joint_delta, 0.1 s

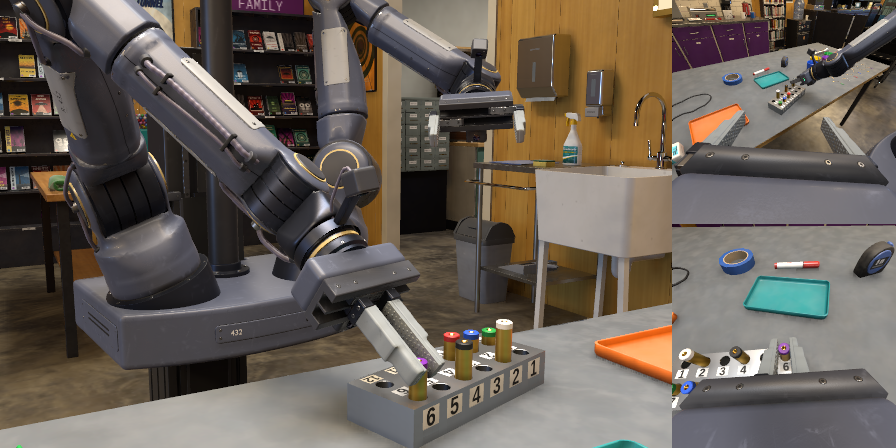R joints 6 40 20 109 45 -30 114, 612 -117 886, 79 12 -60, 14 -99 -1, 15. L joints 39 -20 -1 131 59 68 59, 341 230 1072, 65 -66 -37, -73 -69 -5, 110. Torso joints 447. Camera 1023 -489 1094, -81 56 -15, 57 82 -1

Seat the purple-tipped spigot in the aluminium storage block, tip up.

R478472486496551520467485
